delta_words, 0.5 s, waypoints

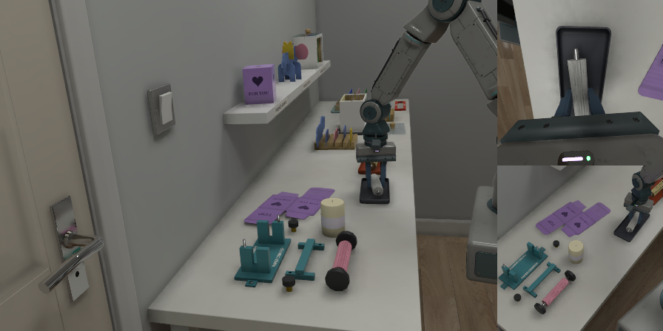R 342 518 1396, 0 100 1, -99 0 14, 29. Base. Camera 543, -3 30 96, 100 8 0

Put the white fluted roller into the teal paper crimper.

R left 29 up 53 near 33 cw 1 tipleft 1 close 29 B500500500
